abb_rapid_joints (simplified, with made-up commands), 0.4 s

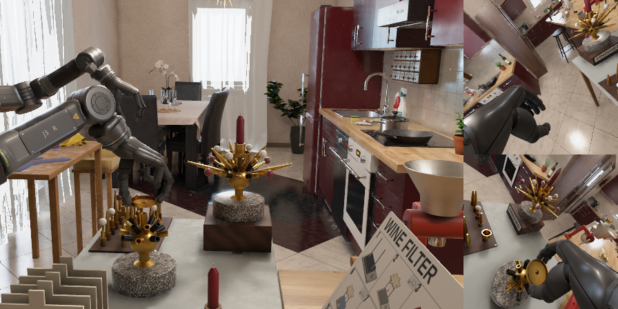R joints 61 66 -46 110 70 -75 22, 478 -306 1100, 1 0 -100, 96 28 1, 50, tips 15 13 124, 24 78 125, 6 78 125, -10 43 56, -22 42 51. L joints 77 68 -52 107 74 -78 26, 490 333 1184, 9 -2 -100, -98 18 -9, 26, tips 15 -26 125, 21 -67 125, 4 -67 125, -12 -67 122, -28 -70 109. Torso joints 372. Base. Camera 397 -1275 1391, 26 94 -20, 96 -26 2
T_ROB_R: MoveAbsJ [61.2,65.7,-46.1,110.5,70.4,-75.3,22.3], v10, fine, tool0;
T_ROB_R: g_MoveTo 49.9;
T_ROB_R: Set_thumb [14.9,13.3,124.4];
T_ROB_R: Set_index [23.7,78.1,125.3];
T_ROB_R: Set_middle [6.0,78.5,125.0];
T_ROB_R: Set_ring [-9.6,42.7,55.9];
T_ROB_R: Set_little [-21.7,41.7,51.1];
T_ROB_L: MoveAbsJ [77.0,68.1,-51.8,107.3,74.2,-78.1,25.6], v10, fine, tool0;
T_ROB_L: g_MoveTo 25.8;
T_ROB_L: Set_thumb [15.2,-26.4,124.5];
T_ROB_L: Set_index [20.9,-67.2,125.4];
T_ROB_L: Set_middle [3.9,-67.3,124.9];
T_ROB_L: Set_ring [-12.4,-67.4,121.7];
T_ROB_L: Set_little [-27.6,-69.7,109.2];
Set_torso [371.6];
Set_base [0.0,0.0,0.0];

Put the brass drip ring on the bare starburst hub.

T_ROB_R: MoveAbsJ [60.4,66.1,-46.2,111.1,70.3,-74.6,22.7], v20, fine, tool0;
T_ROB_R: g_MoveTo 35.2;
T_ROB_R: Set_thumb [16.0,23.5,123.5];
T_ROB_R: Set_index [23.7,73.3,124.9];
T_ROB_R: Set_middle [6.0,73.3,124.1];
T_ROB_R: Set_ring [-9.8,42.1,56.2];
T_ROB_R: Set_little [-21.0,40.9,51.9];
T_ROB_L: MoveAbsJ [77.0,68.2,-51.8,107.4,74.3,-78.1,25.6], v10, fine, tool0;
T_ROB_L: g_MoveTo 25.5;
T_ROB_L: Set_thumb [15.2,-26.5,124.6];
T_ROB_L: Set_index [20.9,-67.1,124.7];
T_ROB_L: Set_middle [3.2,-67.3,125.4];
T_ROB_L: Set_ring [-12.4,-67.3,121.7];
T_ROB_L: Set_little [-27.5,-69.6,109.2];
Set_base [-0.1,0.1,0.0];
